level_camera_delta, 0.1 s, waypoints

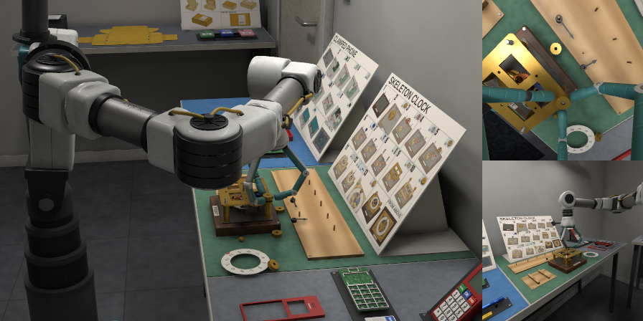R 53 633 1258, 0 100 0, 47 0 -88, 28, tips 0 -20 167, 18 10 168, -18 10 168. Camera 683, 0 38 92, 100 1 0

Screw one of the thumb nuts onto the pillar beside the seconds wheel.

R500500499500394500499t500500500i500499500m500500500
